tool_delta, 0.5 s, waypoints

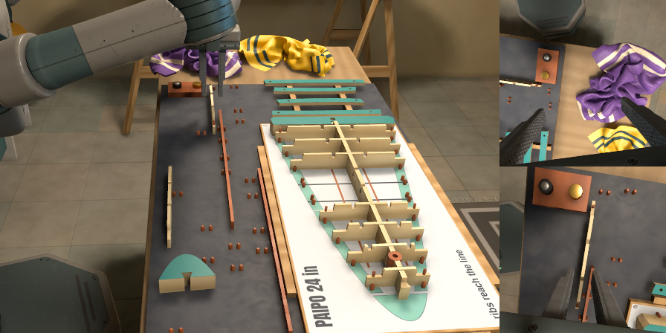R -68 655 1304, 0 100 0, 99 0 10, 30. L -106 514 1566, 0 100 0, -38 0 92, 128. Base. Camera 1620, 2 56 83, 100 -4 0

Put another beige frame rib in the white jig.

R499501525500500500488 L500500500500500500500 B500500500
